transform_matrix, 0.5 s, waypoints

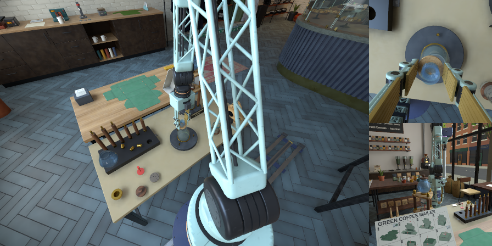R 524 -184 908, 0 2 -100, 0 -100 -2, 54. Base. Camera 43 162 1581, 53 -40 -75, -60 -80 0
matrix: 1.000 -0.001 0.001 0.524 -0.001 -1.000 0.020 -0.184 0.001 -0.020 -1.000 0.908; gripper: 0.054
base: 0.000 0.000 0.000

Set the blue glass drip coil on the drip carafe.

matrix: 1.000 -0.002 -0.001 0.523 -0.002 -1.000 -0.001 -0.195 -0.001 0.001 -1.000 0.897; gripper: 0.045
